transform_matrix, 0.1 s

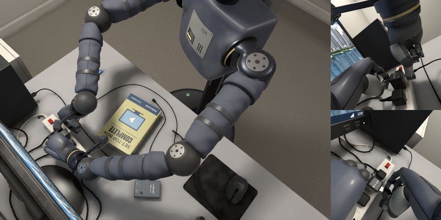R 620 6 48, 9 25 -96, 45 -88 -18, 3, tips 19 34 106, 18 59 109, 7 45 64, -10 43 57, -22 42 52. L 676 35 65, 18 -54 -82, -44 71 -56, 0, tips 10 -45 121, 21 -50 125, 6 -43 68, -10 -42 61, -22 -41 55. Base. Camera 565 522 1028, -27 -40 -88, -89 45 7
right matrix: 0.891 0.446 0.087 0.620 0.415 -0.876 0.248 0.006 0.187 -0.185 -0.965 0.048; gripper: 0.003; thumb: 0.019 0.034 0.106; index: 0.018 0.059 0.109; middle: 0.007 0.045 0.064; ring: -0.010 0.043 0.057; little: -0.022 0.042 0.052
left matrix: -0.879 -0.440 0.182 0.676 -0.464 0.706 -0.535 0.035 0.107 -0.555 -0.825 0.065; gripper: 0.000; thumb: 0.010 -0.045 0.121; index: 0.021 -0.050 0.125; middle: 0.006 -0.043 0.068; ring: -0.010 -0.042 0.061; little: -0.022 -0.041 0.055
base: 0.000 0.000 0.000

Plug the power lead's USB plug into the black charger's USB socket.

right matrix: 0.891 0.446 0.087 0.617 0.415 -0.875 0.249 0.007 0.187 -0.185 -0.965 0.048; gripper: 0.000; thumb: 0.018 0.037 0.103; index: 0.019 0.055 0.107; middle: 0.007 0.044 0.063; little: -0.021 0.041 0.051
left matrix: -0.880 -0.439 0.182 0.676 -0.464 0.706 -0.535 0.034 0.106 -0.555 -0.825 0.065; thumb: 0.013 -0.045 0.122; index: 0.020 -0.049 0.125; middle: 0.006 -0.043 0.069; ring: -0.011 -0.042 0.060; little: -0.021 -0.041 0.055
